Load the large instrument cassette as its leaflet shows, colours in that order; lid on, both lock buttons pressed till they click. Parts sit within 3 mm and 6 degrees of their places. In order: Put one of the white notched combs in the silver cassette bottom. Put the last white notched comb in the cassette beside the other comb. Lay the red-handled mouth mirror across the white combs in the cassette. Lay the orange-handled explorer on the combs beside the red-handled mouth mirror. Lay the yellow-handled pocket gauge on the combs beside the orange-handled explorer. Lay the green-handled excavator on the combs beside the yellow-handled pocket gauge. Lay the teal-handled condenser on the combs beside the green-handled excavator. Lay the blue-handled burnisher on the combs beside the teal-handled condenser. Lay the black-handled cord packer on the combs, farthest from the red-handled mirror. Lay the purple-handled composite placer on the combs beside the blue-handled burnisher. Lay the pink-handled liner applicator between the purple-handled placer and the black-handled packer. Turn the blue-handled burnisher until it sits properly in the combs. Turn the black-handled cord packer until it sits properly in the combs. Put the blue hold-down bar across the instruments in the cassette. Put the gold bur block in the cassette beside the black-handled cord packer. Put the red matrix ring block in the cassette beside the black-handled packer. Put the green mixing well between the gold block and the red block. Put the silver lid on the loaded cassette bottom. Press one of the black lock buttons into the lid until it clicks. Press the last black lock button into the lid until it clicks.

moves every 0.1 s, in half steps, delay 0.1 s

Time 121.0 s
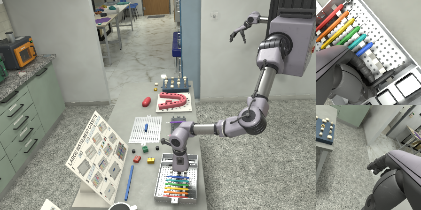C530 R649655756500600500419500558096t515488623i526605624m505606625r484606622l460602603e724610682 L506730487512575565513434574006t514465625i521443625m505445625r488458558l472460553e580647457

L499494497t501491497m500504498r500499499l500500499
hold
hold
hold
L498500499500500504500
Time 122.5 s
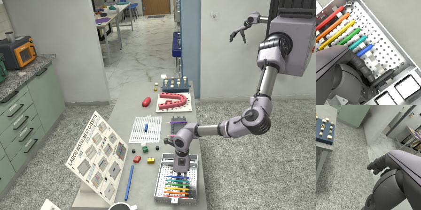C530 R649655756500600500419500558096t515488623i526605624m505606625r484606622l460602603e723609682 L505731487505575566519434573006t514465625i521443625m505444625r488457557l472460552e582644454

L501508503
L500510504
L501510503
hold
hold
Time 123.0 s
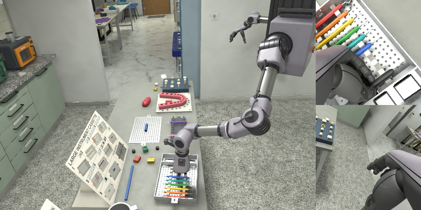C530 R649655756500600500419500558096t515488623i526605624m505606625r484606622l460602603e723609682 L505732487505575566519434573006t514465625i521443625m505444625r488457557l472460552e582647455

hold
L502504501
L501506503t500492498m500505498r500500499l500499499
hold
hold
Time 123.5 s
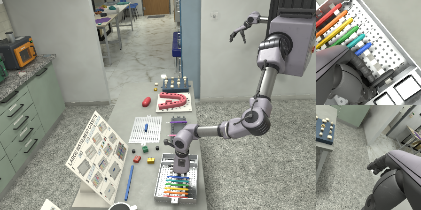C530 R648655756500600500419500558096t515488623i526605624m505606625r484606622l460602603e723609682 L505732487505575566519434573006t513465625i521444624m505445625r488457556l472460551e582647456

hold
hold
hold
hold
hold
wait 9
